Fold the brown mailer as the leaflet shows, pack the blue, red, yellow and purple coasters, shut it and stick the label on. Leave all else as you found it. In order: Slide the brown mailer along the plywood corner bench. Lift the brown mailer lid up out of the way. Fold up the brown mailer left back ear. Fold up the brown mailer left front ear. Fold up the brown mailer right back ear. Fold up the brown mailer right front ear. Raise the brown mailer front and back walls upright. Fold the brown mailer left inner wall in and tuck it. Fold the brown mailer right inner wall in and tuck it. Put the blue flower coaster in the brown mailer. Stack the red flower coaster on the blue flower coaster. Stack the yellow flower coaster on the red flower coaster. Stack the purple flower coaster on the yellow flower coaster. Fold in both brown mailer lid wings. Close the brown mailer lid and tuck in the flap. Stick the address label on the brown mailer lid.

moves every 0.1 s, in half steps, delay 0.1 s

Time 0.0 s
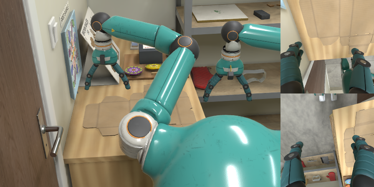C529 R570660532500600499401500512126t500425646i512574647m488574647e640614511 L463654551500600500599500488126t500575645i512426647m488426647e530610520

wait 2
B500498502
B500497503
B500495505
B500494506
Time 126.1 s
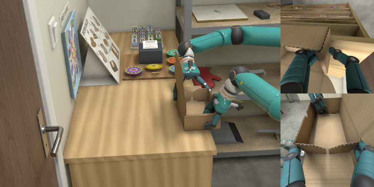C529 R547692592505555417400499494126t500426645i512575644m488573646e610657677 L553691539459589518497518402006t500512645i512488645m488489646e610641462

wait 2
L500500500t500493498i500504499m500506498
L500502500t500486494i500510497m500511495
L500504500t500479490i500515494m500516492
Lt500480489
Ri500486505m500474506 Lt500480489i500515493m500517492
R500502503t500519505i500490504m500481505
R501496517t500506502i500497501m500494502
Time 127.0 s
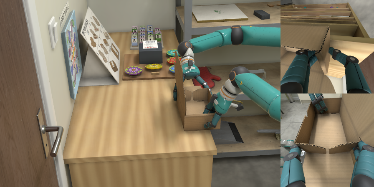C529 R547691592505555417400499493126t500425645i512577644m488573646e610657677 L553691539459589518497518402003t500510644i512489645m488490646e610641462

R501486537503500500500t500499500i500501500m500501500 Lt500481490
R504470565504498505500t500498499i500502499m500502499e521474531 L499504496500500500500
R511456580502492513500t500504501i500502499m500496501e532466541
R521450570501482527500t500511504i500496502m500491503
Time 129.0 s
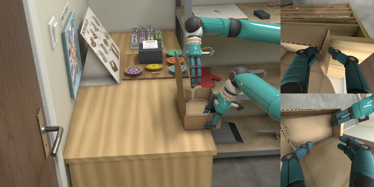C529 R545669573495581441504442419066t500453646i512539647m488534647e598642658 L554691539459589519496519402003t500510644i512489645m488489646e611641462

R484514429521492511500t500505500i500495500m500495500
R488514434519494505500t500505500i500495500m500495500
R493514438516498501500t500505500i500495500m500494500
R496514438512500499500t500505500i500495500m500494500
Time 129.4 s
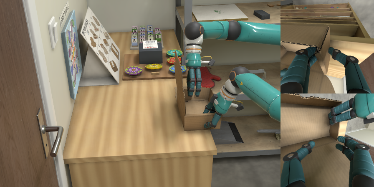C529 R542672558494588454510454412054t500459646i512533647m488529647e593639640 L554691539459589519496519402004t500510644i512489645m488489646e611641462

R495516441510502497500t500505500i500495500m500494500
R496514442512502496500t500505500i500495500m500494500e500484424
R498512444510502497500t500505500i500495500m500494500
R499508466507500500500t500505500i500495500m500494500
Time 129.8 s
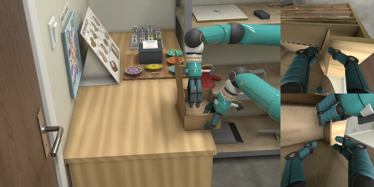C529 R541675546496592461508461408042t500465646i512527647m488522647e593636623 L554691539459589519496519402004t500510644i512489645m488489646e611642462

R500504490503500500500t500505500i500495500m500494500
Rt500505500i500495500m500494500
Rt500505500i500495500m500494500
Rt500505500i500495500m500494500
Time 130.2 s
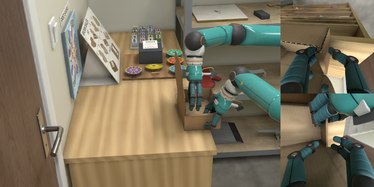C529 R541675544496593462508463408030t500471646i512522647m488515647e593636621 L554691539459589519496519402003t500510644i512489645m488490646e611641462

Rt500506500i500495500m500494500
Rt500505500i500495500m500494500
Rt500505500i500495500m500494500
Rt500506500i500495500m500494500
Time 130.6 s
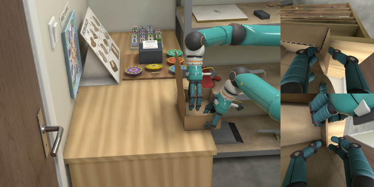C529 R541675544496592462508463408018t500477646i512516647m488508647e593636621 L554691539459589519496519402003t500510644i512489645m488490646e611641462

Rt500505500i500495500
Rt500506500i500495500
Rt500506500i500495500
Rt500506500i500494500
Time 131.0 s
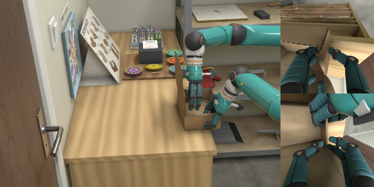C529 R541675544496592462508463408007t500484646i512511647m488504647e593636621 L554691539459589519496519402003t500510644i512489645m488490646e611641462

Rt500502500i500502500m500508500
R500496510499508496500t500492500i500512500m500517500
R504494522499520488500t500483500i500519500m500520500
R507492532497528482500t500476500i500526500m500523500
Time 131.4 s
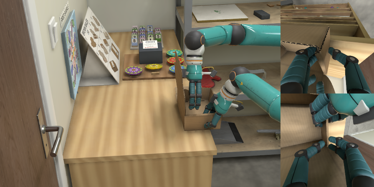C529 R542675547497592462500462408021t500479646i512518647m488517647e593636623 L554691539459589519496519402003t500510644i512489645m488490646e611641462

R509490538497532480500t500473500i500528500m500525501
R511490537497536477500t500472499i500530499m500530500
R517494529496538475500t500472499i500529499m500533499
R523498523498542474500t500476499i500522499m500529498e502500536
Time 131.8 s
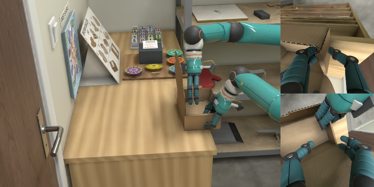C529 R545673554501591460469462413087t500446646i512551647m488549648e593636632 L554691539459589519496519402003t500510644i512489645m488490646e611641462

R526502518497544472500i500516500e501500534
R525504513497544472500t500495500i500509500m500509499e504504535
R528508514497546472500t500497500i500505500e503508538
R526500511495544474500
